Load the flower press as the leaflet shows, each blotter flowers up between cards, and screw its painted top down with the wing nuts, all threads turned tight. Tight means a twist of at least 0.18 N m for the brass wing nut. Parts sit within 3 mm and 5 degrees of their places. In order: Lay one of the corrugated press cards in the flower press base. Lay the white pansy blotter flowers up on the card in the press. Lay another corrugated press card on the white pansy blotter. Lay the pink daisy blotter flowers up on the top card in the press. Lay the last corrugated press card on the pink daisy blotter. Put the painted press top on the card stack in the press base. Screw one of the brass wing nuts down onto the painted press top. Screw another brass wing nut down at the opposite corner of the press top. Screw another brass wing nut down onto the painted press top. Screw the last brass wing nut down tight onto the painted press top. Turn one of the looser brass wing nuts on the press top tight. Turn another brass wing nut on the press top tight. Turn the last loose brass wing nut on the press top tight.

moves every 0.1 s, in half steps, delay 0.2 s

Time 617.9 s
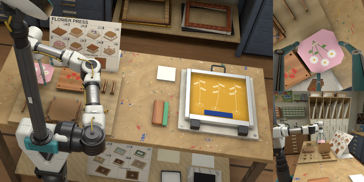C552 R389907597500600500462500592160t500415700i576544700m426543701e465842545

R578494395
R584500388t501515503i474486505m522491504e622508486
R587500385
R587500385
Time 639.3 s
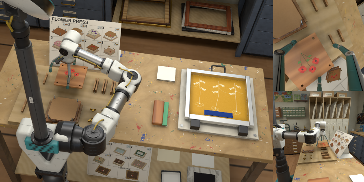C552 R420902592474596504464486592162t500404699i559534706m418552699e513850537

R503500371
R503500371499502499500
R503500379e540500476
R501500391t501518505m518473507
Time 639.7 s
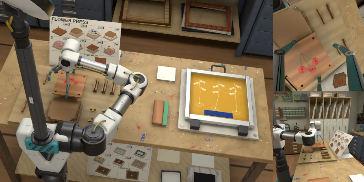C552 R421901573474596504465486593162t500404699i559534706m418552699e521851533

R499500414t501518505
R499500435t501518505
R499498459499500499500t501518505
Rt501518505
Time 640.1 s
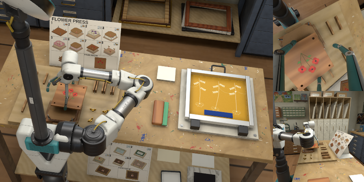C552 R421902555474596505466486593162t500404699i559534706m417551699e527851529

Rt501518505
R497498497499500499500t501518505
Rt501518505
Rt501518505m519473507
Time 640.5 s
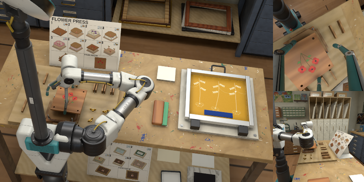C552 R422902550474597504466487593162t500403699i559534706m417551699e527851529

Rt501518505
R497496497t501518505
R488498489t501518505
R476502479500498500500t501518505
R467504471t501518506
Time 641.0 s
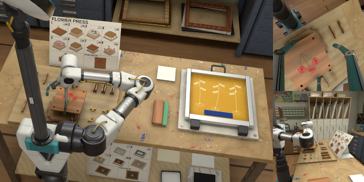C552 R421902549474597504466487593162t500403699i559534706m417551699e527851529

R466506467t501518506
R467506468500498500500t501519506
R470506471500496500500t501519505
R478510480t501519505
